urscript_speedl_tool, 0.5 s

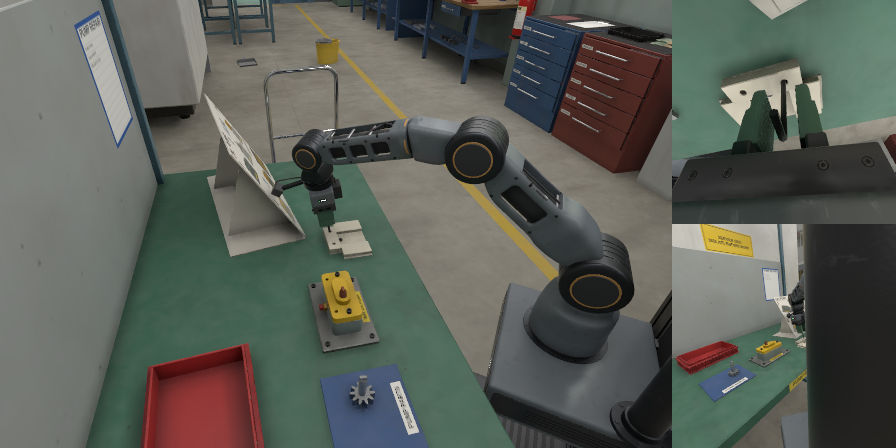R -28 566 810, 13 99 9, -16 -7 99, 24. Base. Camera 633, 0 59 81, 100 1 0

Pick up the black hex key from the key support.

speedl(in_tool([0.000, -0.002, 0.004, 0.00, 0.00, 0.00]), a=5)
rq_move(255)
set_base([0.000, 0.000, 0.000])
